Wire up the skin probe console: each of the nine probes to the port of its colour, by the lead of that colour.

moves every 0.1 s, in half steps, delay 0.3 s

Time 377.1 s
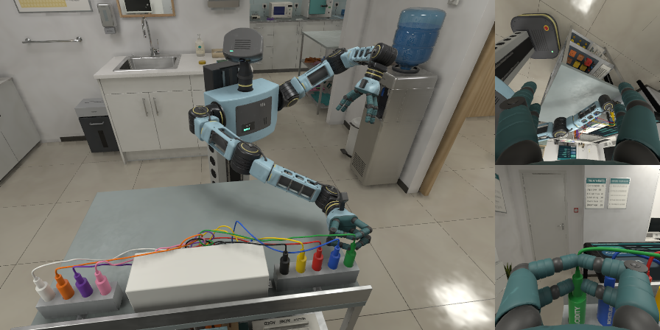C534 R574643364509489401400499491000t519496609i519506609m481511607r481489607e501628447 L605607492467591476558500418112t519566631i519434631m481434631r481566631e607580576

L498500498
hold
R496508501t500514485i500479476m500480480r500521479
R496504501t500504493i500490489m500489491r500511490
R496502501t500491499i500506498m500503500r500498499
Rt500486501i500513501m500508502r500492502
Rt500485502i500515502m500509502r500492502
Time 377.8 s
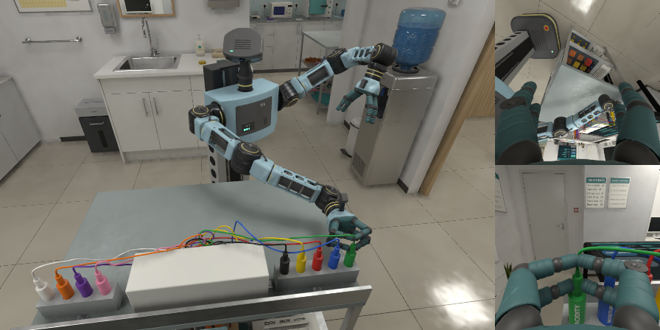C534 R574643364509489401400499491000t519495609i519506609m481511607r481489607e501628447 L605607492467591476558500418112t519566631i519434631m481434631r481566631e607580576

Rt500491502m500508502r500492502
R495494511t500497500i500505501m500503501r500497501
R494492527i500501500
R492494542501500494500m500499500r500501500
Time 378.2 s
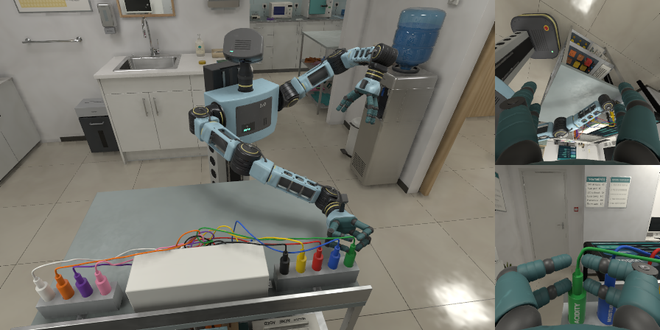C534 R574644364509489401400499491015t519483609i519515608m481517608r481483609e500628447 L605607491467591477558500418112t519566631i519434631m481434631r481566631e607580576

R491494552502498482500t500501500i500499500
R493494549503496463500
R495492539506494441500
R497492525507492422500
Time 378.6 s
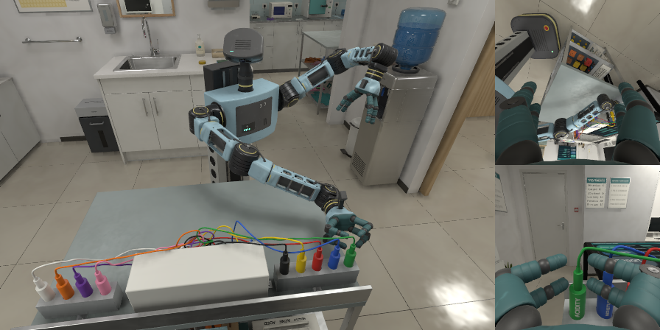C534 R573643368509489401400501491023t519480609i519520609m481520609r481480609e497627444 L605607492467591476558500418112t519566631i519434631m481434631r481566631e607580576

R498494516508490412500
R498494512508490410500
R497492510508490408500
R499492510508492410500
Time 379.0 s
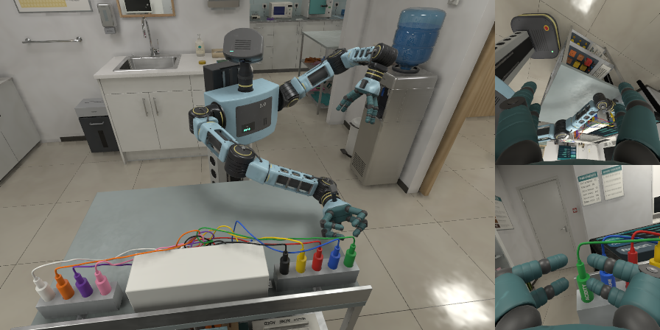C534 R573642374509490401407535487022t519481609i519519609m481519609r481481609e495628442 L605607492467591476558500418112t519566631i519434631m481434631r481566631e607580576

R501492508508492410500
R501492508508490410500
R501490508508490408500
R501490508508490408500e505512505
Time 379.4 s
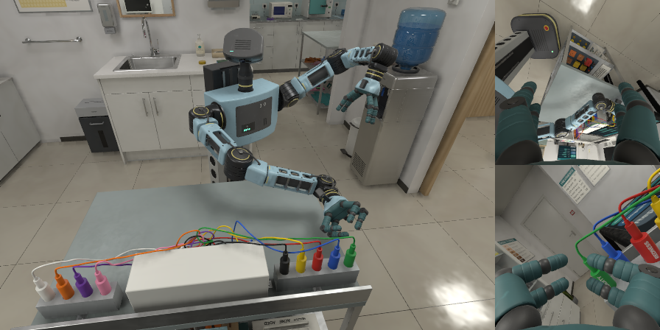C534 R573641376509489401434574486022t519481609i519519609m481519609r481481609e494630442 L605607492467591476558500418112t519566631i519434631m481434631r481566631e607580576

R501490508508490410500e505508505
R503490506508490410500
R503488506508490410500
R503488506508490410500
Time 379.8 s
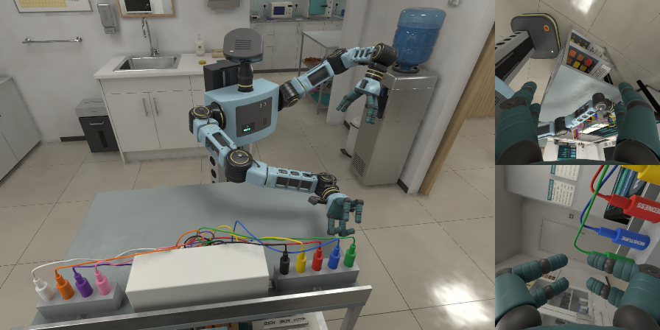C534 R574639377509489401481597488022t519481609i519519609m481519609r481481609e494633443 L605607492467591476558500418112t519566631i519434631m481434631r481566631e607580576

R503486506508490410500
R503488506508490410500
R501488506508490410500
R501486506508490410500
